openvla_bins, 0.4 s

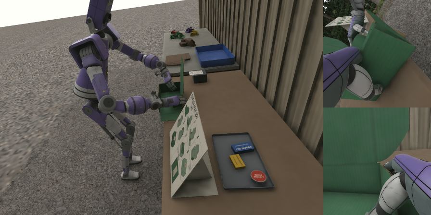R 115 -40 1391, 41 17 90, 89 -30 -35, 96, tips 17 -11 123, 21 106 124, 4 106 125, -13 107 122. L 93 -154 1591, 60 75 29, 9 -43 90, 4, tips 13 -42 122, 20 -60 125, 4 -61 125, -13 -63 121. Base. Camera 1532, -13 -84 -53

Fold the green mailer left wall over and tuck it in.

123 128 133 128 128 128 255 126 127 127 127 127 128 128 128 128 128 128 128 128 128 128 128 128 128 0 128 128 128 128 128 128 128 128 128 128 128 128 128 128 128
